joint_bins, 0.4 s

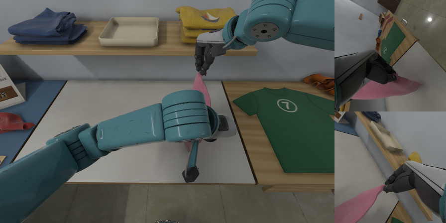R joints 107 41 -92 110 67 -62 52, 528 -103 337, 11 5 -99, 90 41 12, 0, tips 15 37 126, 19 53 126, 4 51 127. L joints 58 -1 -67 118 29 -95 6, 356 -113 238, 38 10 -92, -23 97 1, 0, tips 13 -36 125, 20 -47 125, 5 -49 125. Torso joints 354. Base. Head 0 50. Camera 130 0 606, 65 0 -76, 0 -100 0

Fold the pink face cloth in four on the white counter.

120 137 128 122 151 151 75 0 128 128 128 128 128 128 128 128 128 138 130 131 130 153 131 135 0 128 128 128 128 128 128 128 128 128 128 128 128 128 128 128
